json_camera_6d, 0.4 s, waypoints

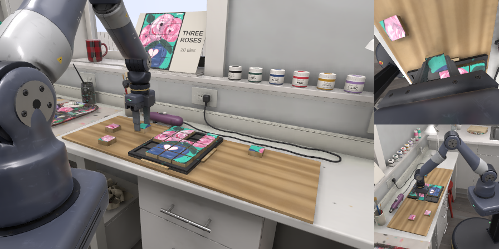R -161 2 871, -1 93 36, 47 -32 83, 44. Base. Camera 381, 1 -94 -35
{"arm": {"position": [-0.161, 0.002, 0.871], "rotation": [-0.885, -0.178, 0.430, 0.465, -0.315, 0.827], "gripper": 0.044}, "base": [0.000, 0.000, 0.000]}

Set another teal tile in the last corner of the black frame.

{"arm": {"position": [-0.146, 0.040, 0.790], "rotation": [-0.869, -0.187, 0.459, 0.495, -0.309, 0.812], "gripper": 0.034}, "base": [0.000, 0.000, 0.000]}
